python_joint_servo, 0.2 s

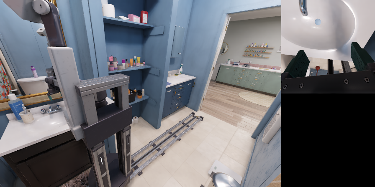R joints -20 95 78 0 -90 6, 589 192 236, 0 -1 -100, 23 -97 1, 94. Torso joints 709. Base. Camera -702 283 754, 63 -65 -42, -71 -70 3
arm.servo_j([-0.344, 0.095, 0.078, -0.009, -1.572, 0.111])
arm.gripper.move(0.094)
torso.move(0.709)
base.move(0.000, 0.000, 0.000)

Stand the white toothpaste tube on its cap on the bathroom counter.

arm.servo_j([-0.409, 0.114, 0.097, 0.000, -1.574, 0.072])
